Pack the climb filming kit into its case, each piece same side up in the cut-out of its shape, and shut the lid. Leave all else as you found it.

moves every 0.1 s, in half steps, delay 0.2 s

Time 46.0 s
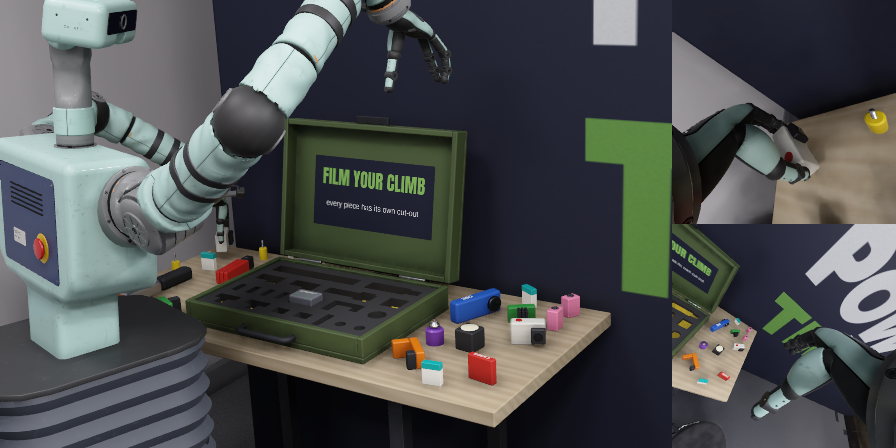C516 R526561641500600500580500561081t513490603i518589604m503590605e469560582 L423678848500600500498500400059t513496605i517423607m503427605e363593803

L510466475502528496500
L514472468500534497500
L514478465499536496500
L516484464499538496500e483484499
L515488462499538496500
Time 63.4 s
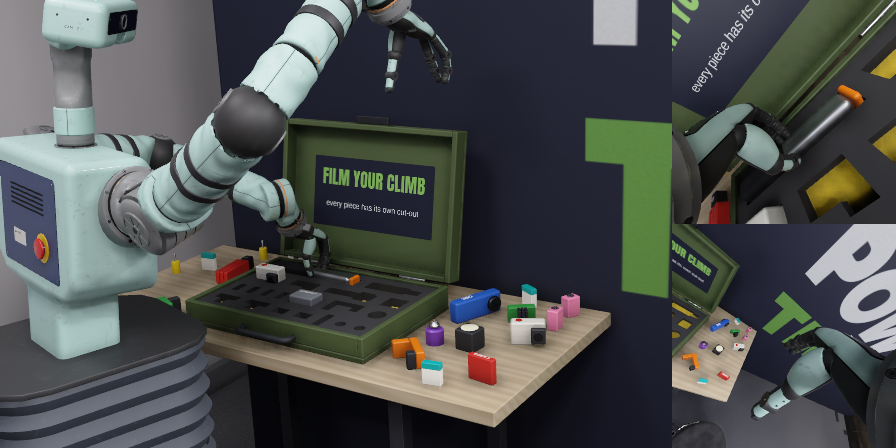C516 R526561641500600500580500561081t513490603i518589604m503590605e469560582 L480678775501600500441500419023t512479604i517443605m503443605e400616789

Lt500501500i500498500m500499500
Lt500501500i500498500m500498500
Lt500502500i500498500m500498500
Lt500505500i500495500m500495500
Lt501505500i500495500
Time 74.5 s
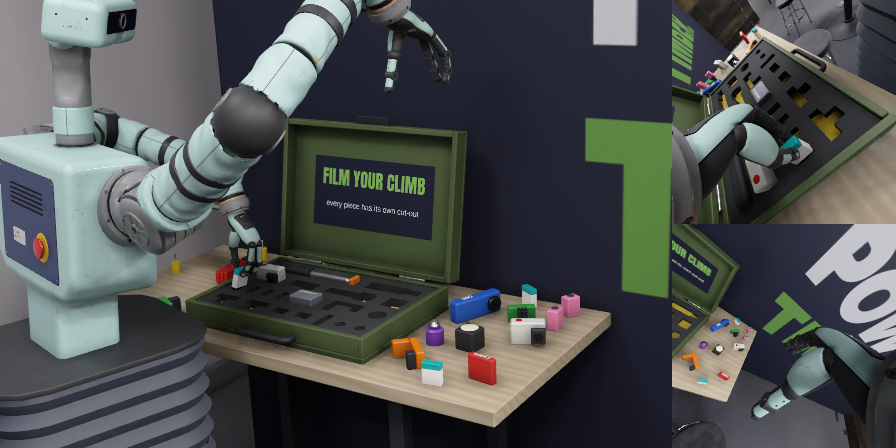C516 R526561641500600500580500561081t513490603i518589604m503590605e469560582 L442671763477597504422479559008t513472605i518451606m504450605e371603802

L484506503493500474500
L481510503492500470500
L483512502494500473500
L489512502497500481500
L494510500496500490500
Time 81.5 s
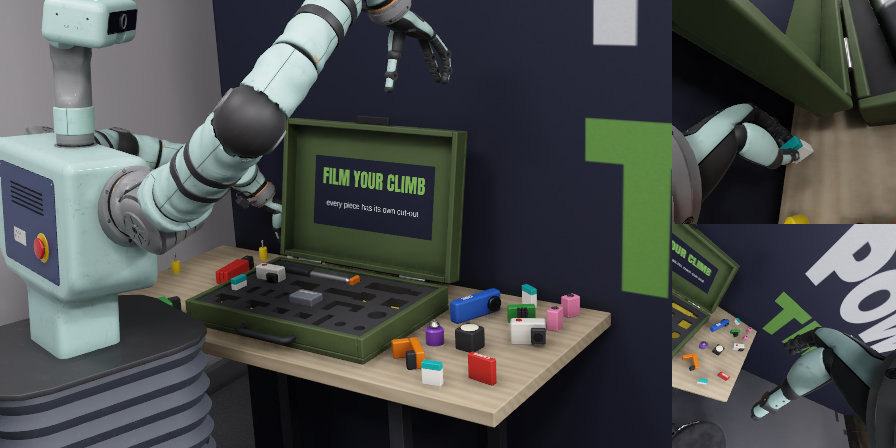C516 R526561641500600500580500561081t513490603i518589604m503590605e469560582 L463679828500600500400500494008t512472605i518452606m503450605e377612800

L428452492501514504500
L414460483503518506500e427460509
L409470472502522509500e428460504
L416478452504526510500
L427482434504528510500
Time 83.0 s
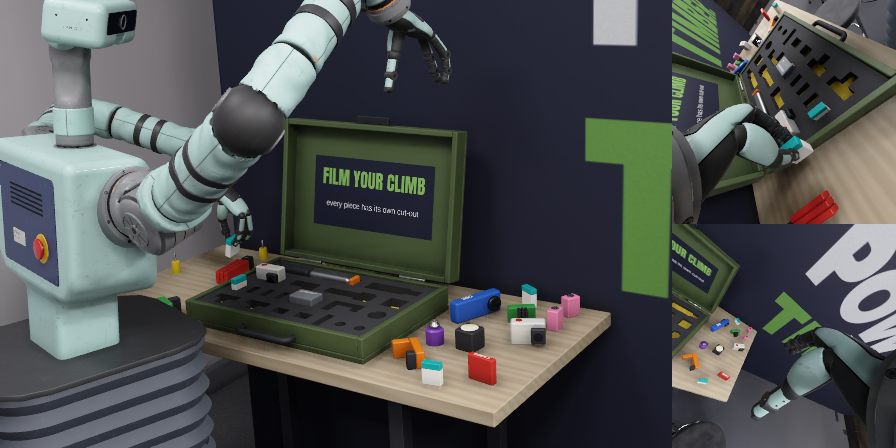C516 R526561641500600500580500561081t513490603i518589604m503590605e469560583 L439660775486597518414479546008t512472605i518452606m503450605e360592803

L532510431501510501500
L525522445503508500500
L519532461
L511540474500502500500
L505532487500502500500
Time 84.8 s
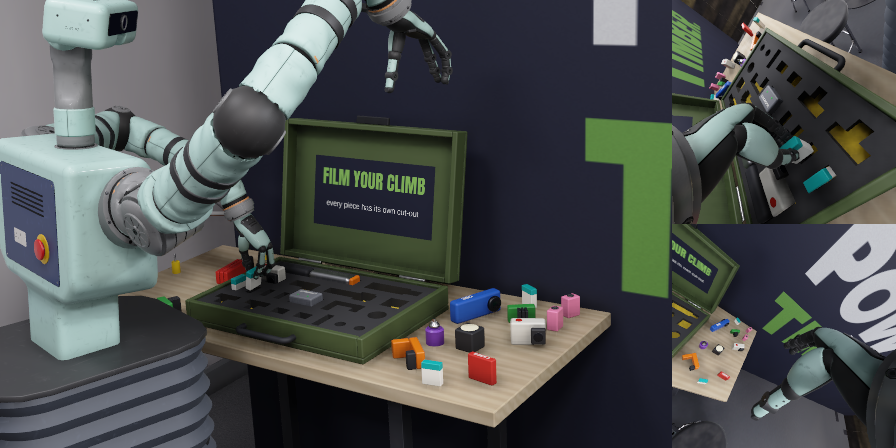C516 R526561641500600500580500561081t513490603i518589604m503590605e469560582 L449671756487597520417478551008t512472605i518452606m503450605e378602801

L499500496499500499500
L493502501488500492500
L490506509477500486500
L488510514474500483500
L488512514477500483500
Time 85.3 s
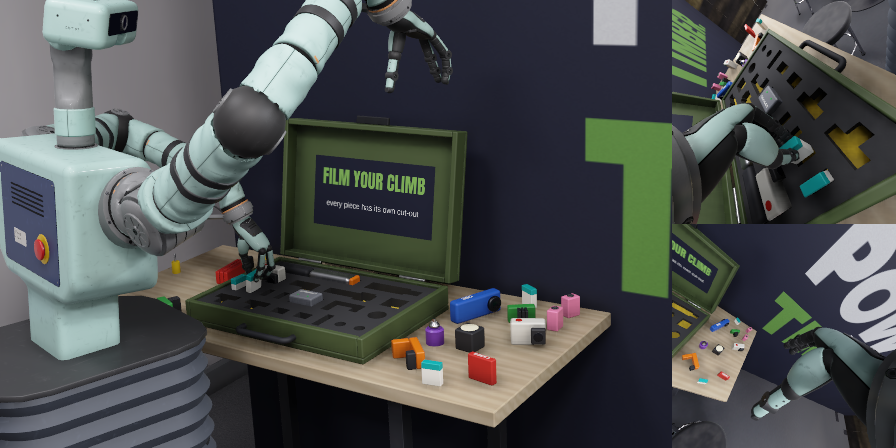C516 R527561641500600500580500561081t513490603i518589604m503590605e469560582 L448672756490599513416485552008t512472605i518452606m503450605e373605802

L492512510484500488500
L497510506492500494500
hold
hold
hold
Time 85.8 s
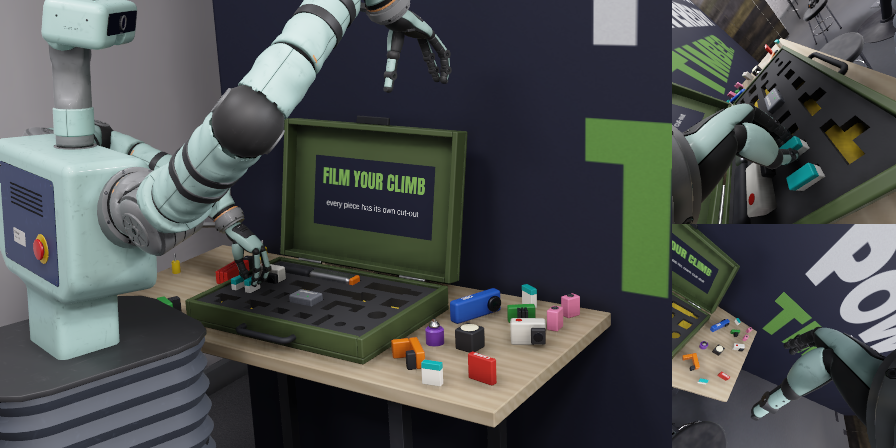C516 R526561641500600500580500561081t513490603i518589604m503590605e469560582 L447676758501600498415502553008t512472605i518452606m503450605e366609803

hold
L497498500t502487496i500509497m500503499
Lt501496499i500503499m500501500
Lt500501500i500499500m500499500
Lt500501500i499499500m500499500
Lt500502500i499498500m500498500
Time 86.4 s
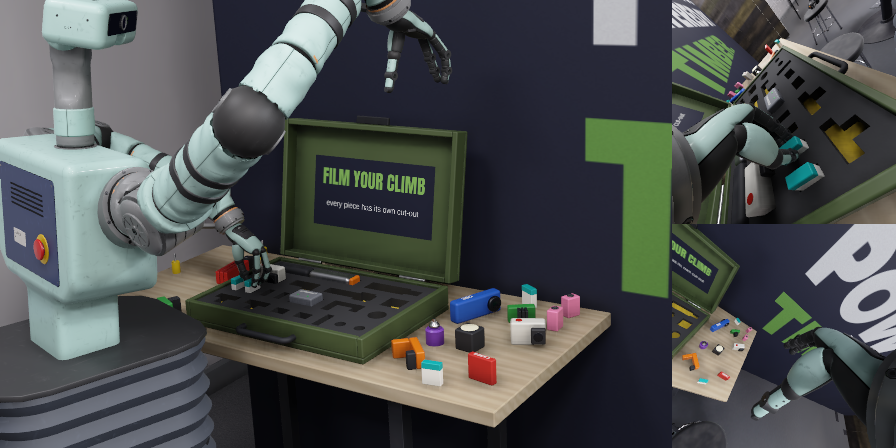C516 R526561641500600500580500561081t513490603i518589604m503590605e469560582 L447676758501600498415502553009t512472605i518452606m503450605e366609803

Lt500502500i500498500m500497500
Lt500505499i500494499m500495499
Lt501503500i500494499m500497500
Lt501501500i500496499
hold
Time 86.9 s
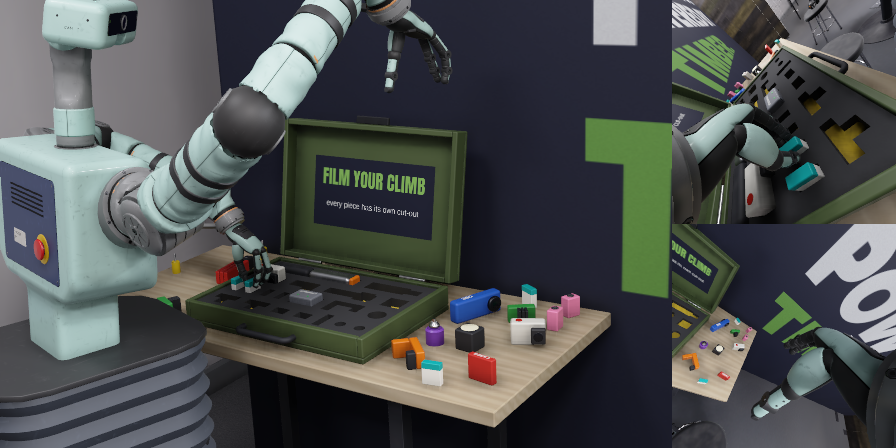C516 R526561641500600500580500561081t513490603i518589604m503590605e469560582 L447676758501600498415502553018t511477605i518447606m503445605e366609803

L499494499
L499472499
L496452501t500502500i500498500m500498500
L487454509500494500500t500506500i500494500m500494500
L478466520501488499500
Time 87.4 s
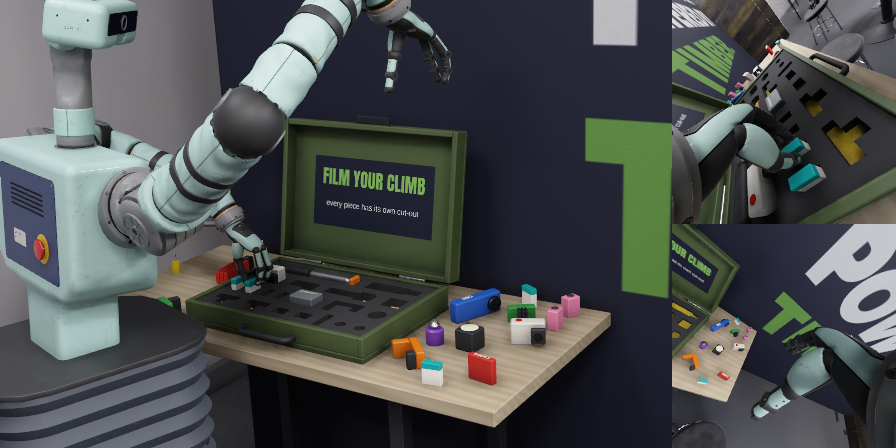C516 R526561641500600500580500561081t513490603i518589604m503590605e469560583 L447672758501600498415502553020t512477605i518444605m503445606e365606803

L466476537503480497500
L458482552506472497500
L457492560507468499500
L463498566507466499500
L472500571507466499500
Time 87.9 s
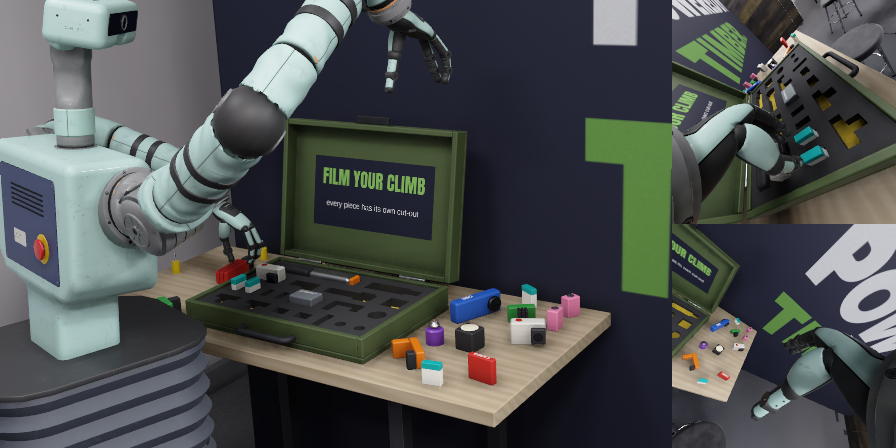C516 R526561641500600500580500561081t513490603i518589604m503590605e469560582 L440665768503600502407502537031t512483605i518439605m503439606e351599803

L478502574507466499500
L485506579507466499500
L492506580508466500500
L499504585508466500500
L506504589508466500500
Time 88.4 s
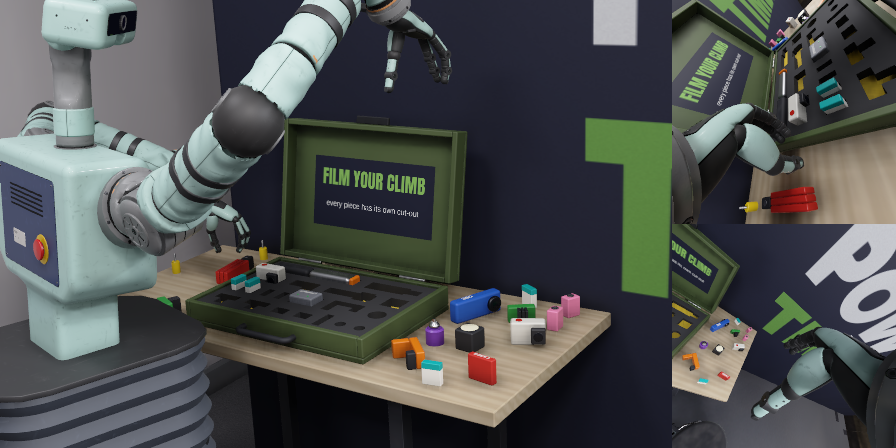C516 R526561641500600500580500561081t513490603i518589604m503590605e469560583 L434666789502600508400501504032t512483605i518439605m503439606e342597801

L514504593507466502500
L521504594507466502500
L528506593508468503500
L531506591508470503500e552516507
L531508582507474502500
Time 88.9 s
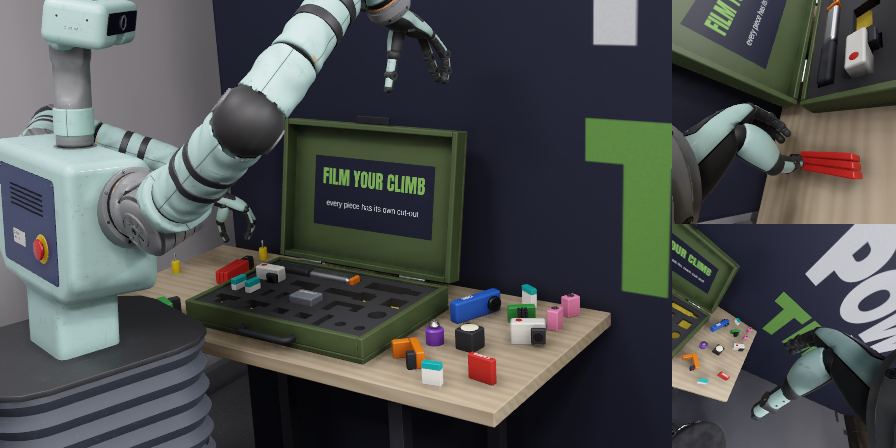C516 R526561641500600500580500561081t513490603i518589604m503590605e469560583 L437668815496599514404500472032t512483605i518439605m503439606e348600803

L532510574507476502500
L527514559506480500500
L522516545504486502500
L516518529504492502500
L509516513503496500500
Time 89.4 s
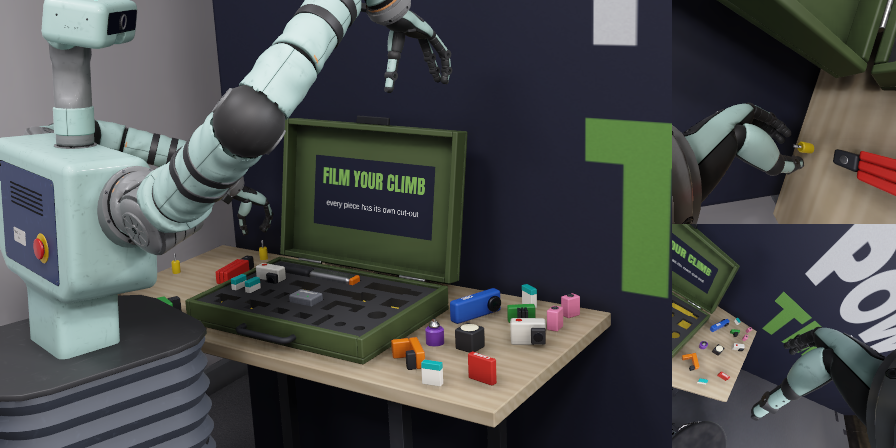C516 R526561641500600500580500561081t513490603i518589604m503590605e469560582 L445672836490598517413500451032t512483605i518438605m503439606e361606803

L503508503
L500500500
hold
hold
hold
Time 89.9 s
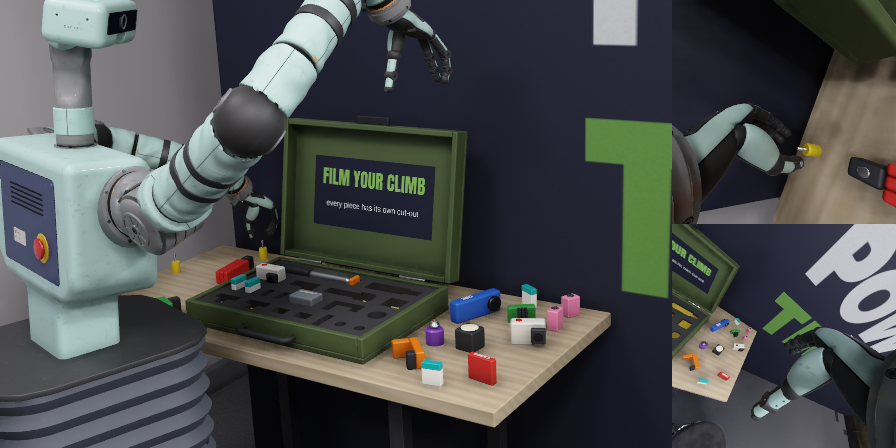C516 R526561641500600500580500561081t513490603i518589604m503590605e469560582 L447675839489598518414500448032t512483605i518438605m503439606e363608803

hold
hold
hold
L499496499
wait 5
L500518500
L500538503t501495500i500503500m500503500
L499540501t501493500i500505500m500506500
L499534499t500493500i500505500
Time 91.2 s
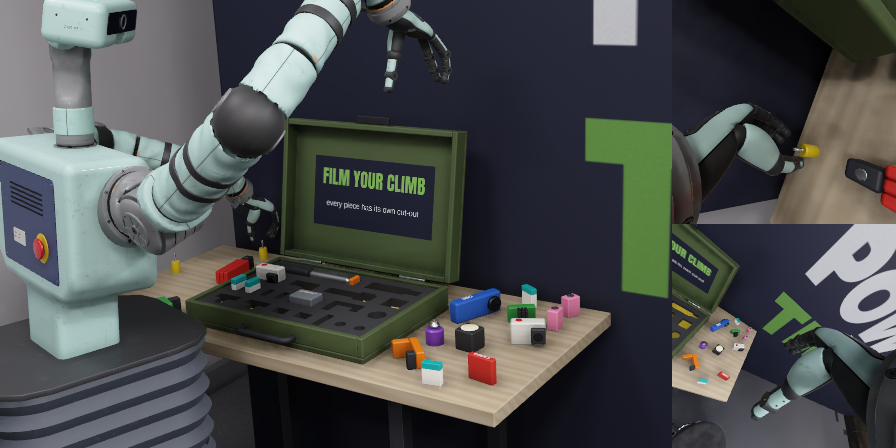C516 R526561641500600500580500561081t513490603i518589604m503590605e469560582 L447680839489598518414500448030t512482605i518439605m503439606e365611802

L499520499t500494500i500505500m500506500
Lt500495500i500505500m500506500
Lt500495500i500505500m500506500
Lt500499500i500505500m500501500
Li500505500m500500499
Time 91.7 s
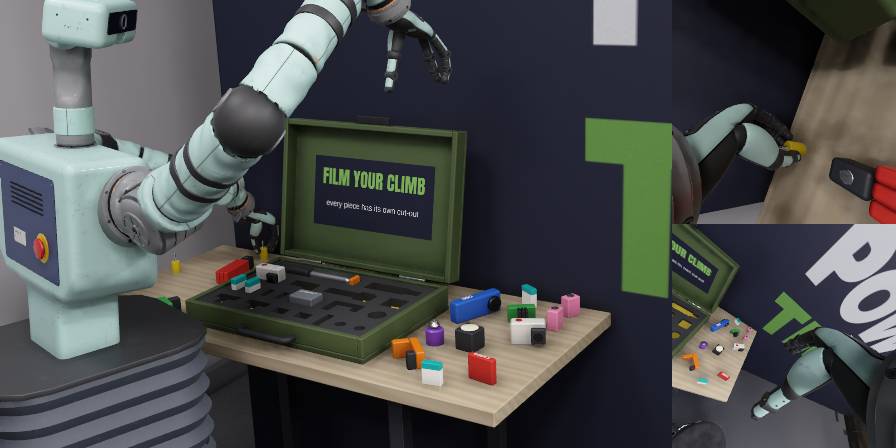C516 R526561641500600500580500561081t513490603i518589604m503590605e469560582 L447685840489598518414500448015t513474605i518446605m503447606e366613802

Lt500496499i500501500m500503499
Lt501491498i500502499m500505499
Lt501488497i500504498m500505499
hold
Lm501506498
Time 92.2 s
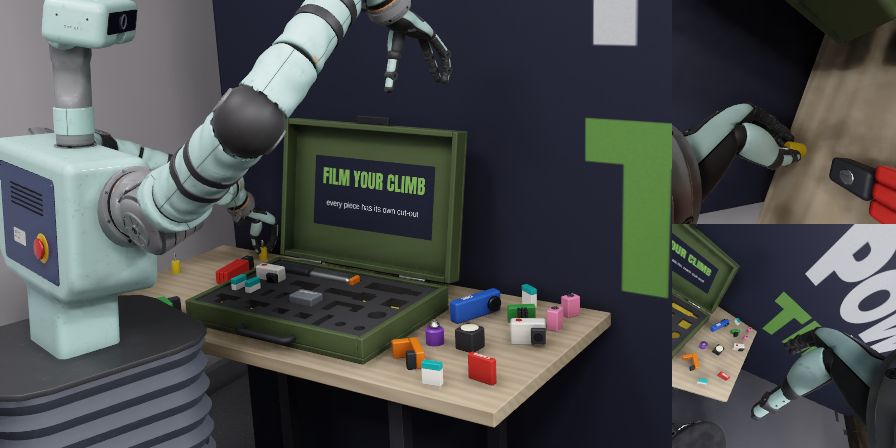C516 R526561641500600500580500561081t513490603i518589604m503590605e469560582 L447685840489598518414500448012t513473605i518449605m503448606e366613802

L497494500t500490497i500504499
L497484500
L497472497
L495462486
L493456471499498499500t500490497i499505498m500507497
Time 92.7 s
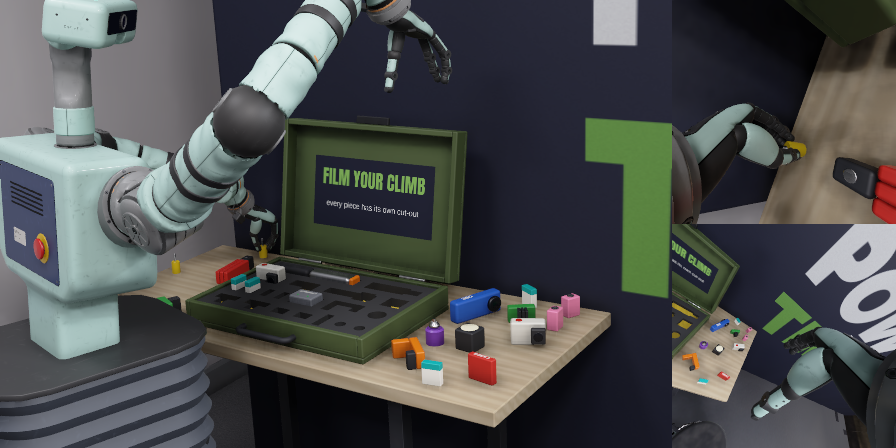C516 R526561641500600500580500561081t513490603i518589604m503590605e469560582 L447682840489598518414500448011t513472605i518450605m503447607e365612802

L490450453500494500500
L486446434500494500500t500488496
L484450423500492500500t500487496i499505498e480468502
L482458414499492501500e490470501
L482464411499492501500i500506498
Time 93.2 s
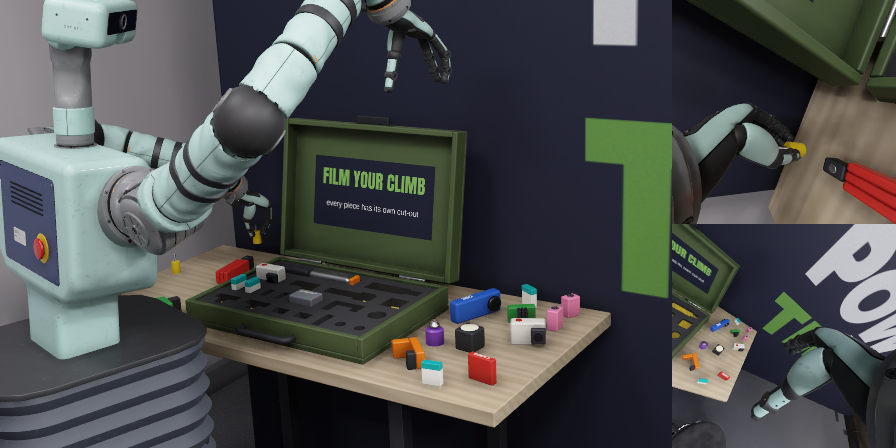C516 R526561641500600500580500561081t513490603i518589604m503590605e469560582 L444669825489598518417501444011t513472605i518450605m503448606e358604803

L482470411499490501500
L481474417499492501500
L482480424500494500500
L486488437500494500500
L488496448499494501500
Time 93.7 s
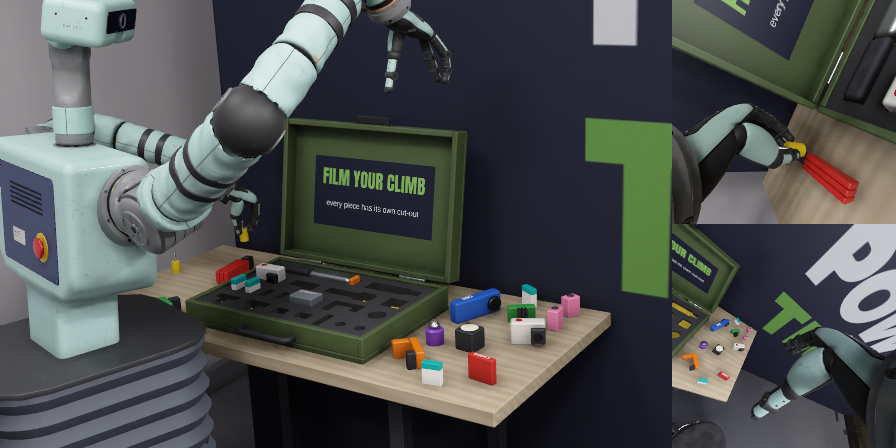C516 R526561641500600500580500561081t513490603i518589604m503590605e469560582 L440662804488598517421501439011t513472605i518450605m503448606e357600803

L493504466
L494508481
L495506491
L497500497
hold
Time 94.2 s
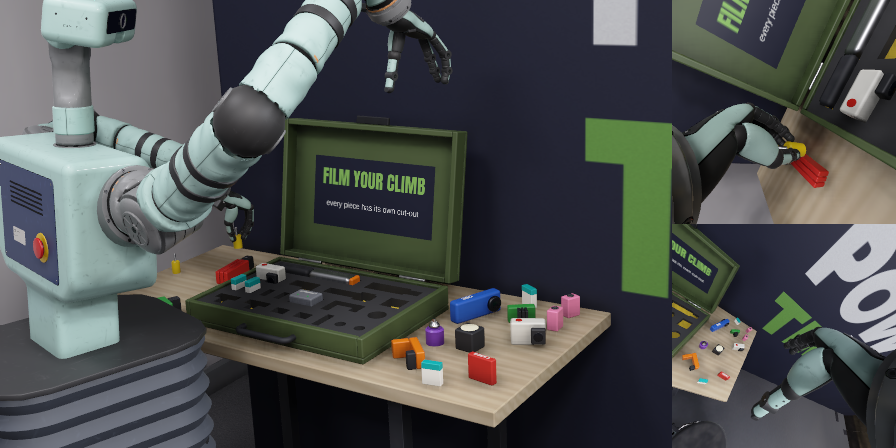C516 R526561641500600500580500561081t513490603i518589604m503590605e469560582 L438663794487598517423500436011t513472605i518450605m503448606e360601803

hold
B500499499
B497493493
B492482483
B487470472
B482460463
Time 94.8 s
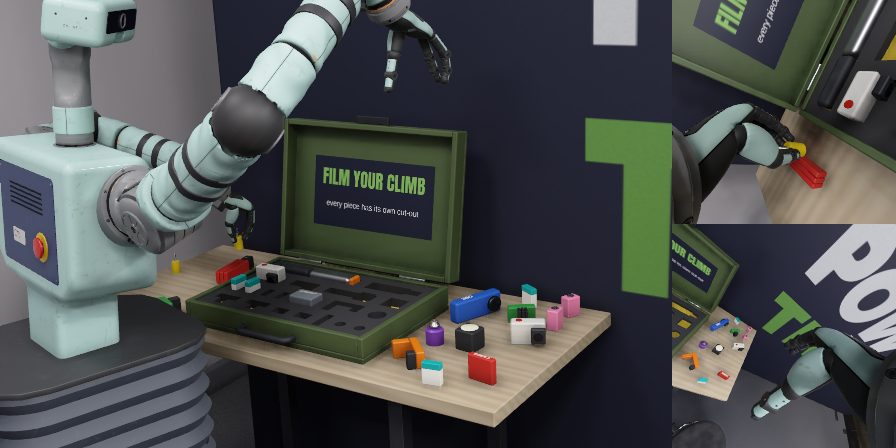C516 R526561638500600499581500559081t513490603i518589604m503590605e468560576 L440664792487598516422500437011t513472605i518450605m503448606e364601800

B478452456
B475447451
B475446450
B476449452
Li499505499m501508497 B479455457
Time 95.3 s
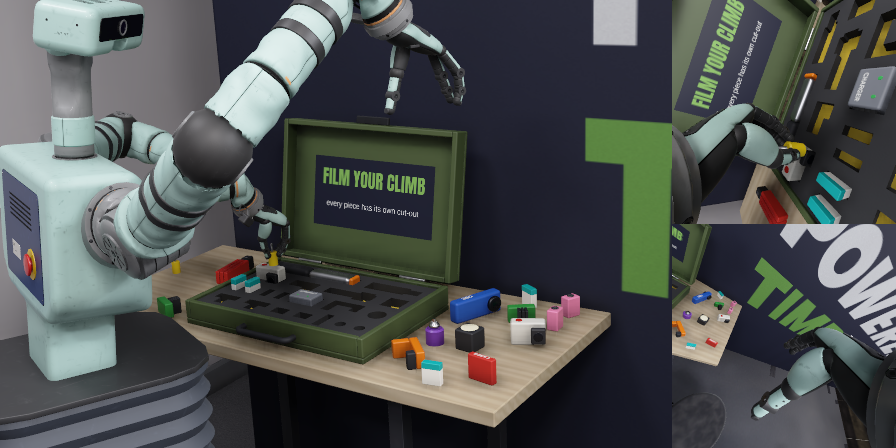C516 R524561586500600500589500546081t513490603i518589604m503590605e455560534 L464663752490598519413500451011t513472605i518450605m503448606e391601773

B483463464
B488474475
B493486487
hold
hold
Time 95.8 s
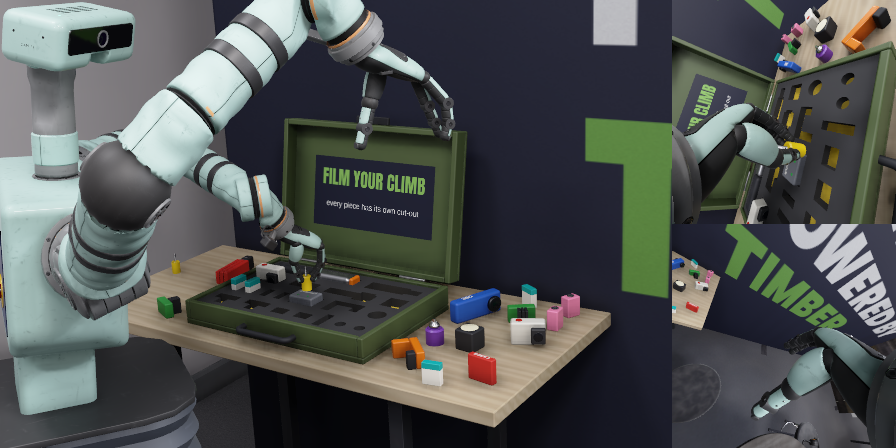C516 R515561545500600500594500533081t513490603i518589604m503590605e442559508 L478662718492598520407500463011t513472605i518450605m503448606e406601752

hold
hold
hold
hold
hold
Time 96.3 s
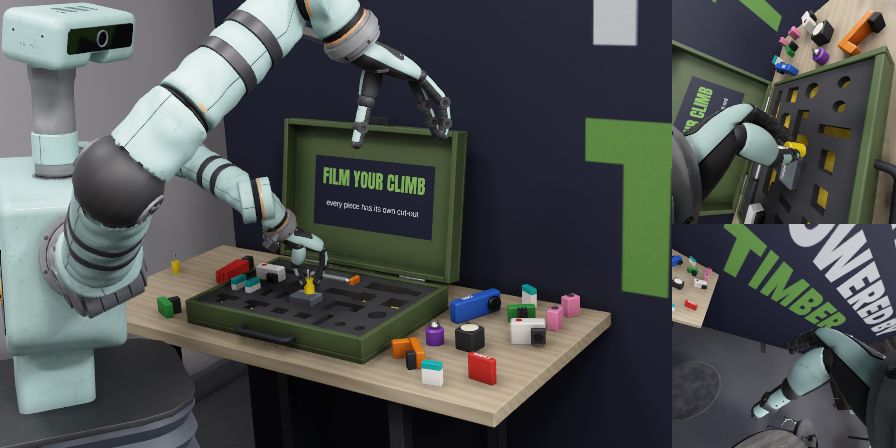C516 R515561547500600499594500533081t513490603i518589604m503590605e442560508 L478663719492598519407500463011t513472605i518450605m503448606e407601752

hold
hold
hold
L505488493496498498500
L515480484492494497500
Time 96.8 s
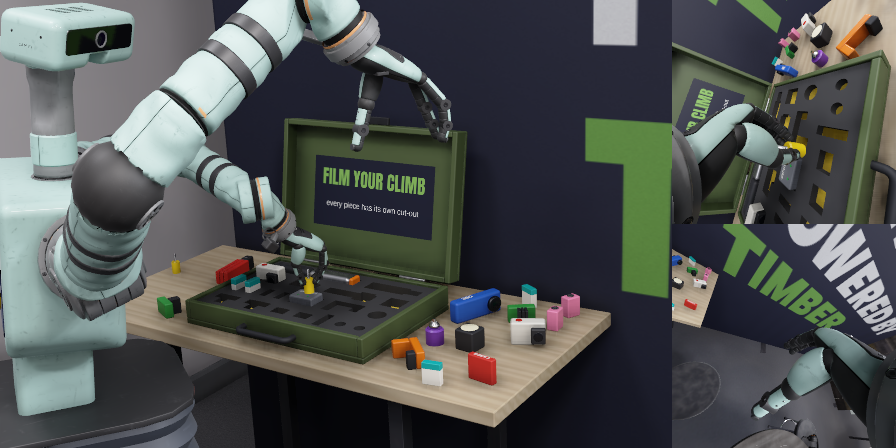C516 R515561546500600500594500533081t513490603i518589604m503590605e442560508 L478663719492598520407500463011t513472605i518450605m503448606e407601752

L527488473486490494500
L537502464481486491500t499488496
L541518462478484490500
L537528466481486491500
L527532473486490491500
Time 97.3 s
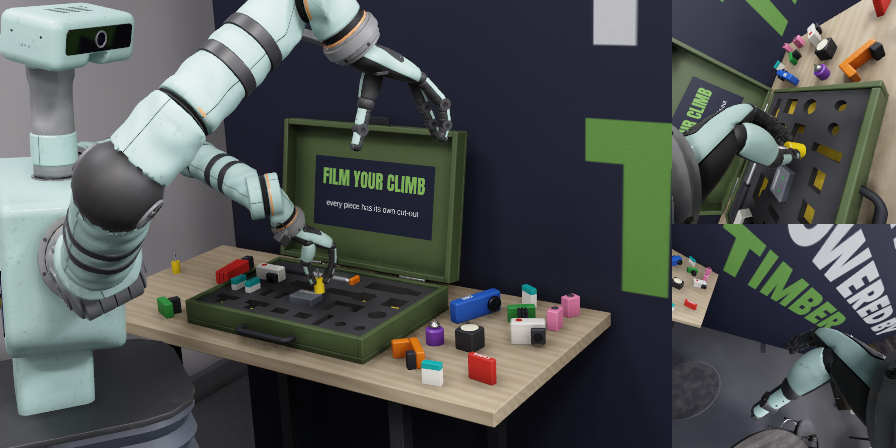C516 R515561546500600500594500533081t513490603i518589604m503590605e442560508 L486662711496600507411500455011t513472605i518450605m503448606e414605749

L516532482490494492500
L506526492494496497500
L499518499
hold
L497500500
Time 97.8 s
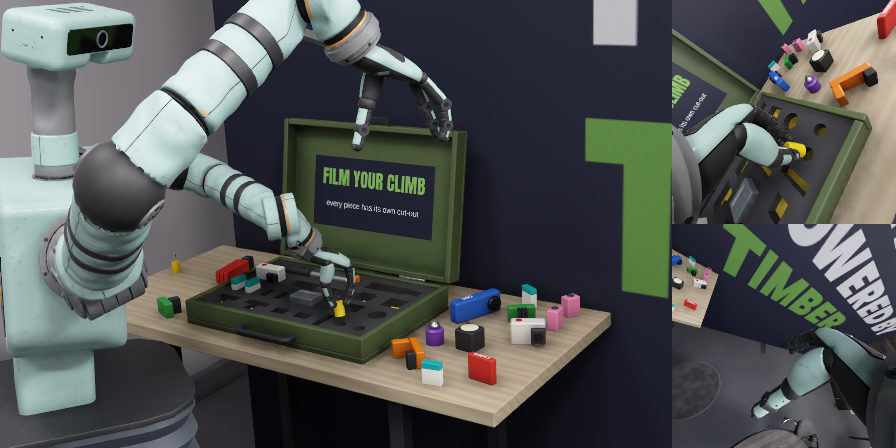C516 R515561546500600500594500533081t513490603i518589604m503590605e442560508 L492671706501600496414499448011t513473605i518450605m503448606e418612746

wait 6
L499498501
L497498503
hold
hold
hold
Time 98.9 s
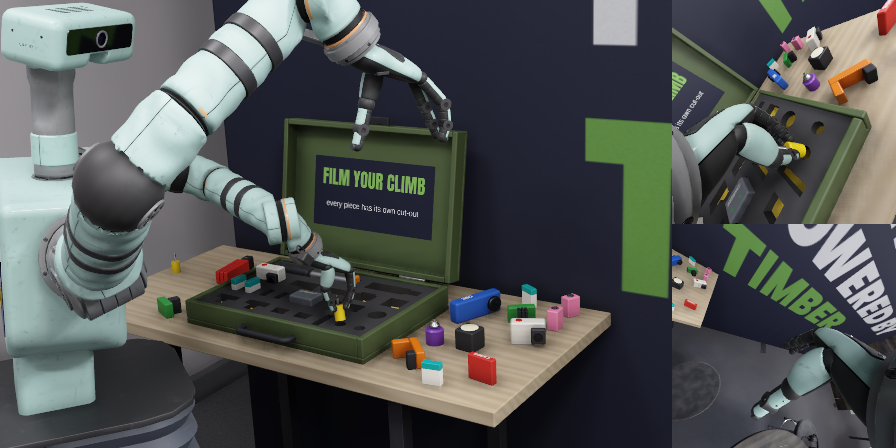C516 R515561546500600500594500533081t513490603i518589604m503590605e442560508 L492672706501600496414499448011t513473605i518450605m503448606e417612746

L499500499499500499500
L497502497
L497504500499502499500
L497506500
L496504504
L494500505501500501500
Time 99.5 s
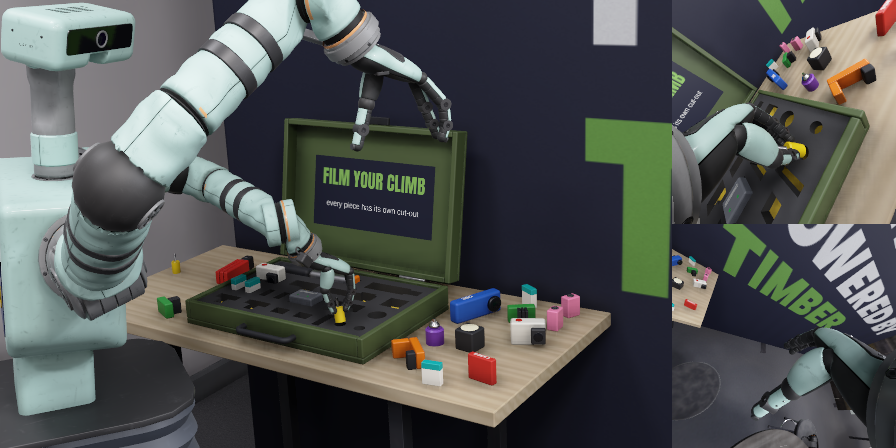C516 R515561546500600500594500533081t513490603i518589604m503590605e442560508 L492673706502600495414499449011t513473605i518450605m503448606e417613746

L497502500511500506500
L502506493521500511500
L505512490523500514500
L505512490523500514500
L503512494517500509500
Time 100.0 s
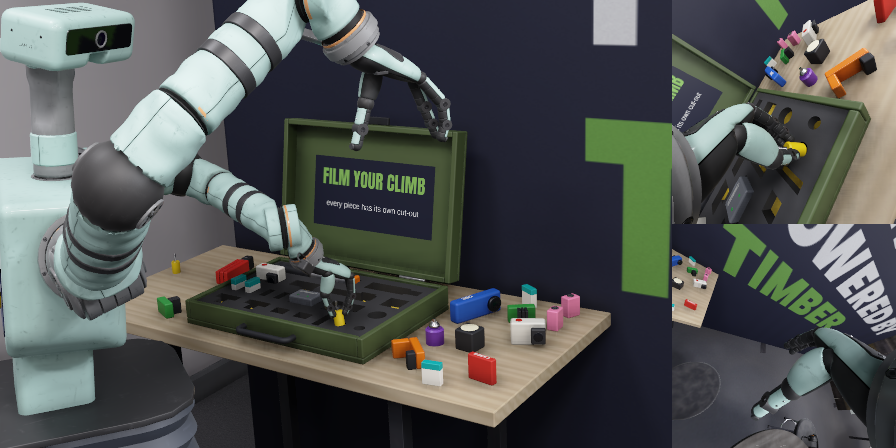C516 R515561546500600500594500533081t513490603i518589604m503590605e442560508 L492675705496600506414499449011t513473605i518450605m503448606e423614742

L499510499510500505500
hold
L496500501
hold
hold
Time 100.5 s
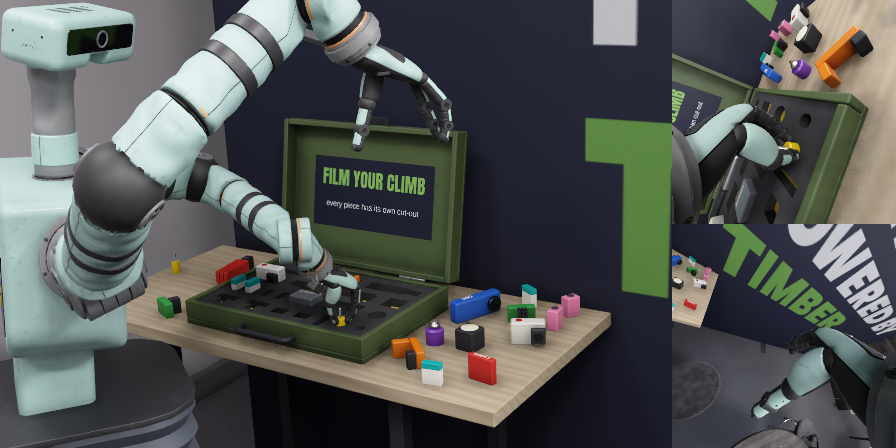C516 R515561546500600500594500533081t513490603i518589604m503590605e442560508 L492678704489598517414500449011t512473605i518451605m503448606e427615739

Lt501491497i500503499m501506497
Lt500497499i500501499m500502499
Lt500501500i500499500m500499500
Lt500501500i500498500m500498500
Lt500501500i500497500m500498500
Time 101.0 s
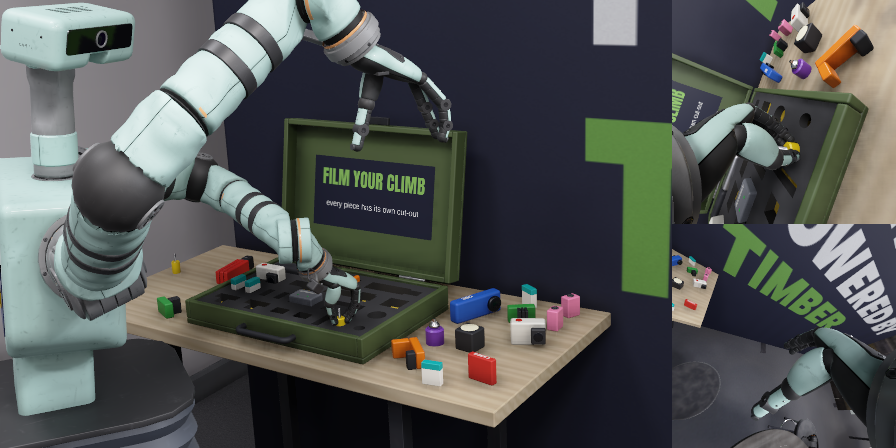C516 R515561546500600500594500533081t513490603i518589604m503590605e442560508 L492678705489598517414500449013t512474605i518450605m503447606e427615739

Lt500502500i500496501m500498500
Lt500505500i500493501m500495500
Lt500507500i500491501
Lt500504499i500490500m500497499
L499500501t501501499i500491500
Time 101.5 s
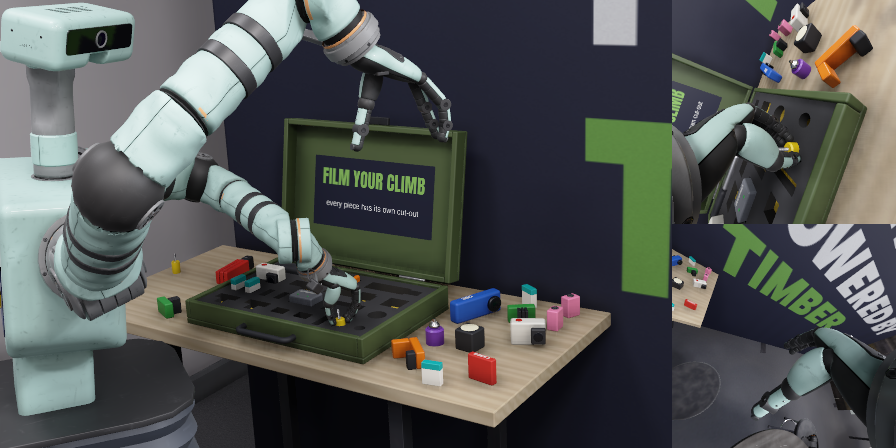C516 R515561546500600500594500533081t513490603i518589604m503590605e442560508 L492678704489598517414499449022t512479605i517446605m503442606e427615739

L499498501
L499482501i501495501
L499464501m500501500
L497450500i500503501e503466506
L496446504t500505501i499500500m500496500
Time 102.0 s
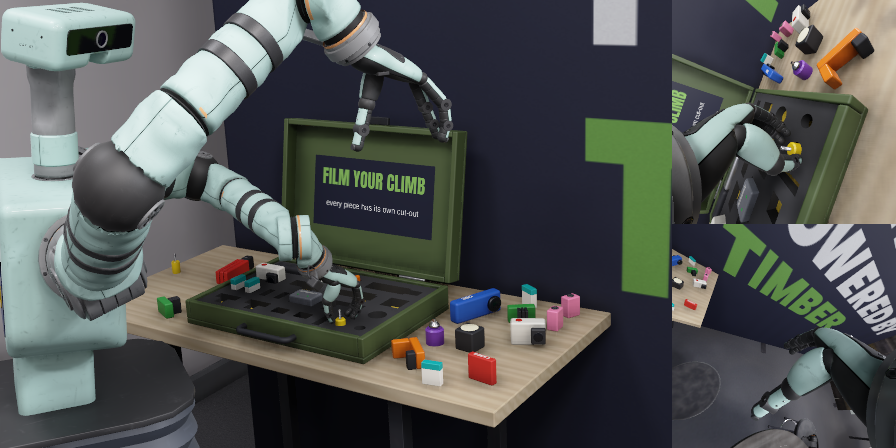C516 R515561546500600500594500533081t513490603i518589604m503590605e442560508 L492674704489598517414499449028t513480604i518437605m503441605e427614740

L491454514t500510501i500494500m500489500
L483468529497498500500t500513501i500489500m500487500
L472478550t500510500
L461484567497500497500
L449490578496500496500
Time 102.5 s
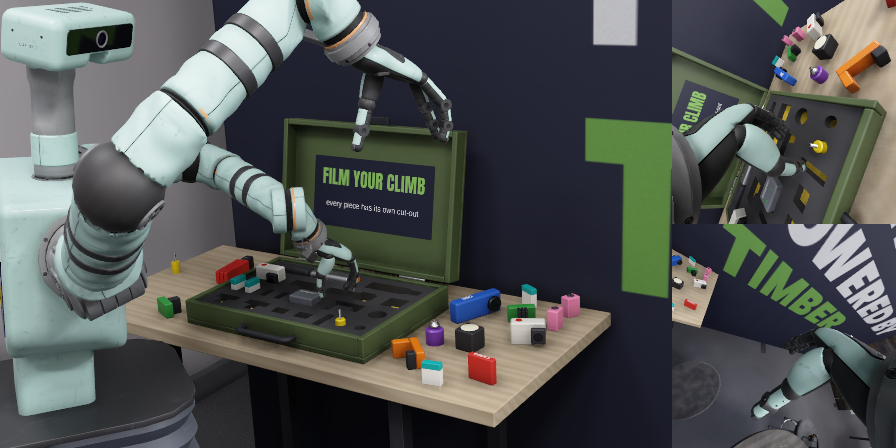C516 R515561546500600500594500533081t513490603i518589604m503590605e442560508 L489664711490598515414499448049t513491605i518429606m503430605e421606745

L441496583496500498500
L435500583496500498500
L431502582494500497500
L426502576
L422500568496500498500
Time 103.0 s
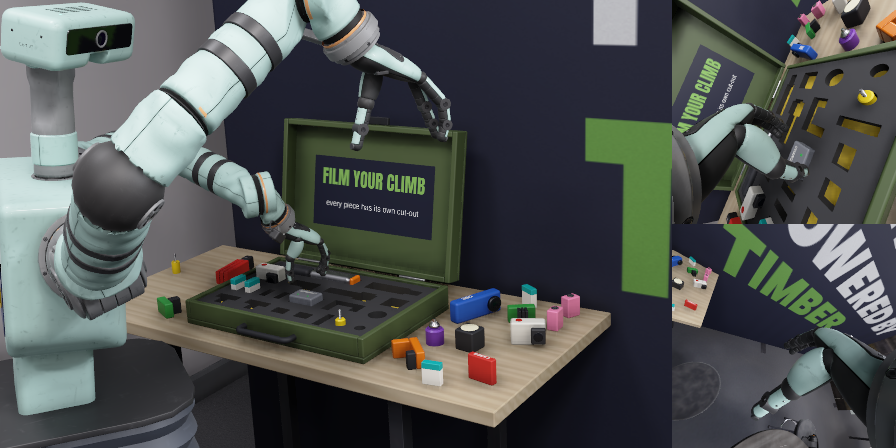C516 R515561546500600500594500533081t513490603i518589604m503590605e442560508 L473664733493599511414500449053t513494605i518428606m503428605e395599755

L418500564494500497500
L414502559494502497500
L410502552494502497500
L407502546
L403502539496502498500
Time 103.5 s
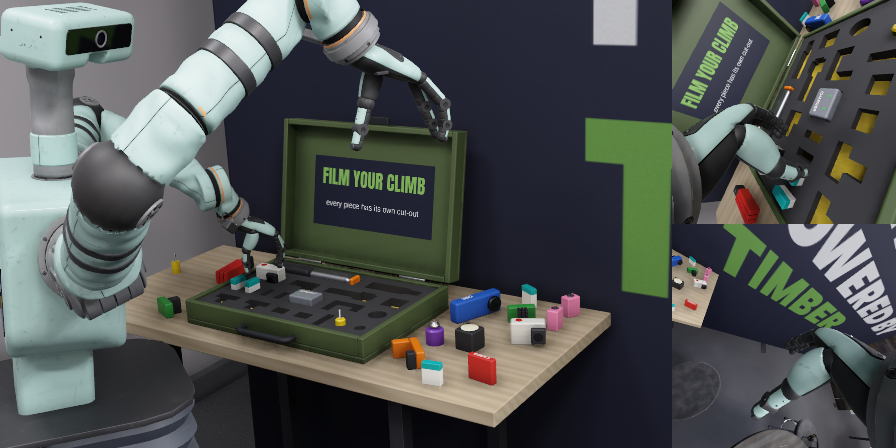C516 R515561546500600500594500533081t513490603i518589604m503590605e442560508 L452665749496600507413500450053t513494605i518428606m503428605e373588755

L401502533494502497500
L402504526494502497500
L401510522494502497500e456462464
L404522517e459484473
L415534510496500498500e463502483
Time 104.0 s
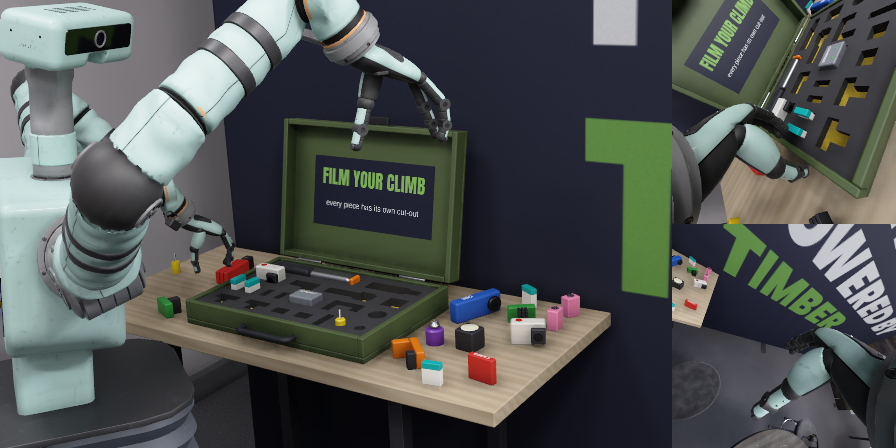C516 R515561546500600500594500533081t513490603i518589604m503590605e442560508 L423667759499600503412501452053t513494605i518428606m503428605e353569743

L429540505496502498500e468518491
L442542501e472526496
L460536501499502501500e484526501
L477528499
L490514498
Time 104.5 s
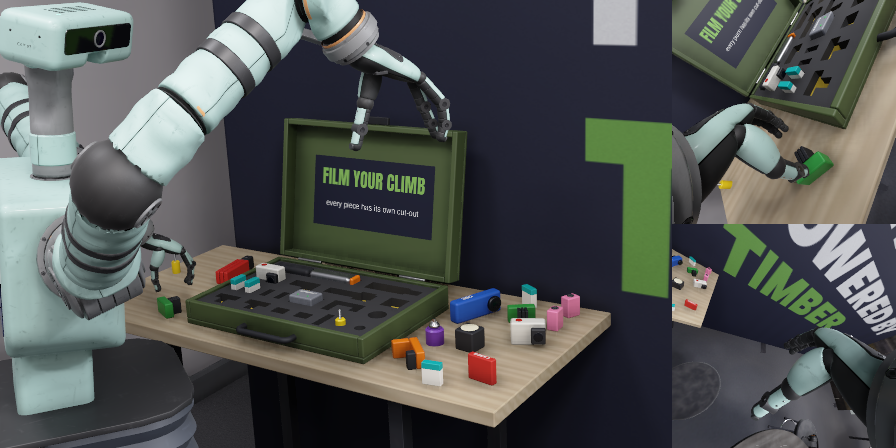C516 R514561546500600500594500533081t513490603i518589604m503590605e442560508 L405677761501600500412501453053t513494605i518428606m503428605e344573740

hold
L497498500
hold
hold
L499498499
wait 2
L500508500
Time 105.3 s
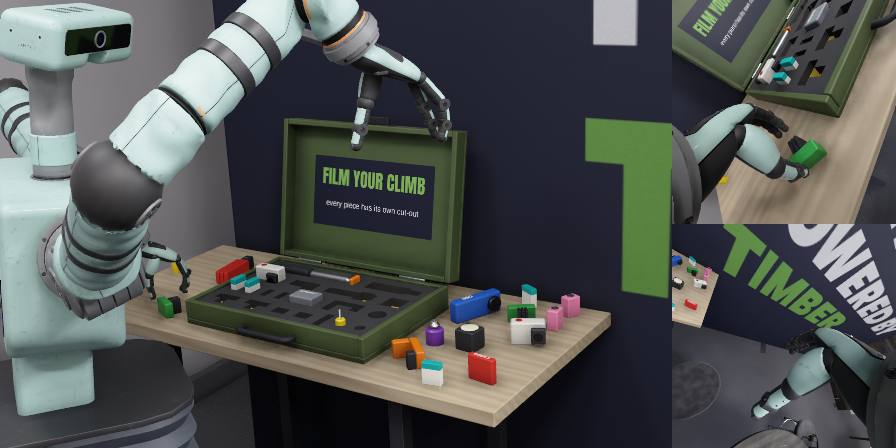C516 R514561546500600500594500533081t513490603i518589604m503590605e442560508 L404680761500600500412500453053t513494605i518428606m503428605e344575741

L501520499t500498500i500501500m500503500
L501522499t500496500i500503500m500505500
L500516500t500496500m500505500
L500508500t500496500i500503500m500505500e514502509
L499500499t500496500i500504500m500505500
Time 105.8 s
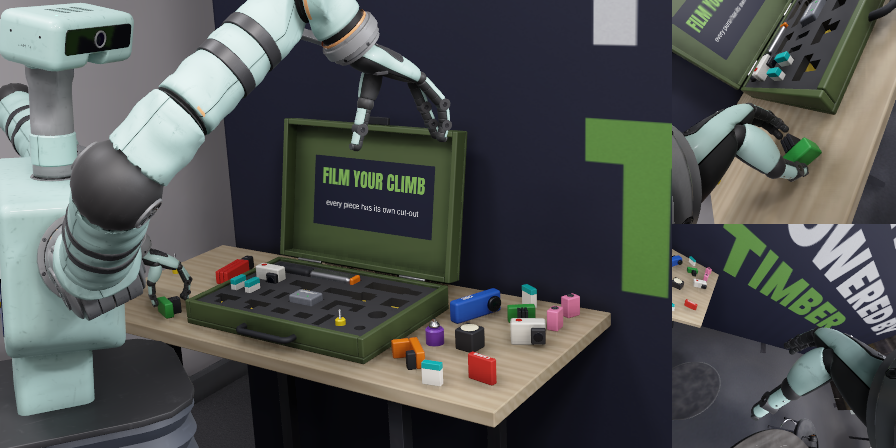C516 R514561546500600500594500533081t513490603i518589604m503590605e442560508 L404684761500600500412500453047t513491605i518430606m503432605e346578743

Lt500496500i500504500m500505500
Lt500496500i500505500m500505500
Lt500501500i500505500m500501500
Li500506500
Li500507500
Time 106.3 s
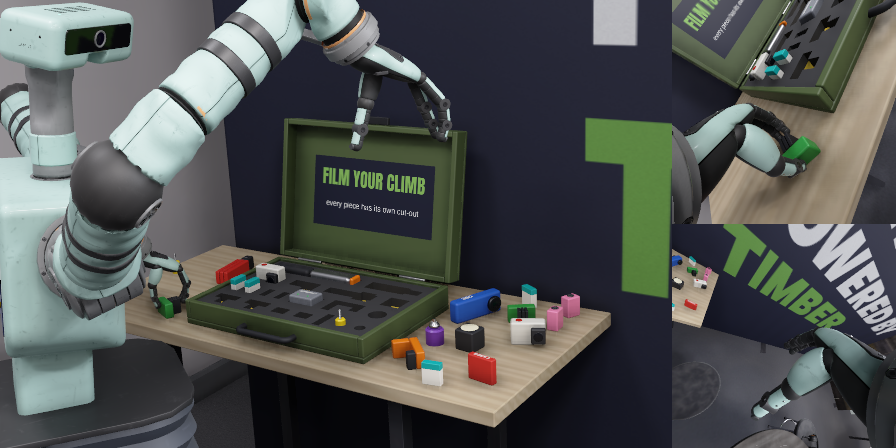C516 R514561546500600500594500533081t513490603i518589604m503590605e442560508 L404685761500600500412500453038t513488605i518436606m503437606e347578744

Lt500499500i500502500m500501500
Lt500491499i500504499m500503499
Lt501484498i500507498m500505499
Lt501481496i500511497m500506498
Lt501483497
L499498499t501482496i499512497m501507498
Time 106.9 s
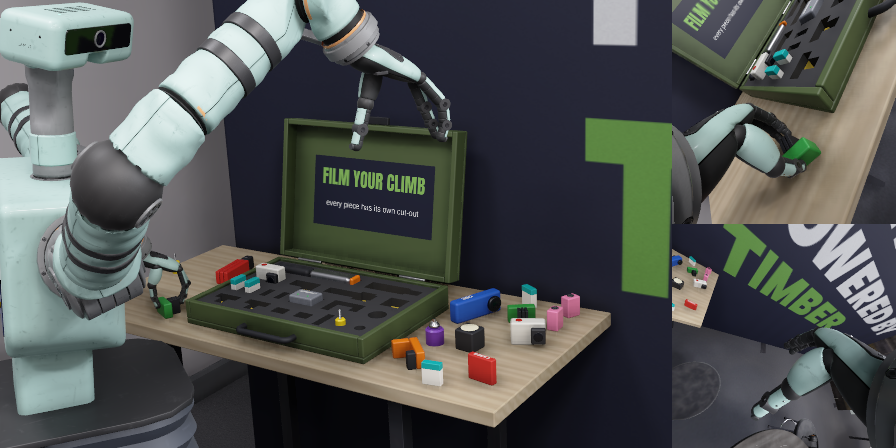C516 R514561546500600500594500533081t513490603i518589604m503590605e442560508 L404685761500600500412500453035t513487605i518439606m503439605e347578744

hold
L499498499
hold
hold
L500486500
L500472500500502500500
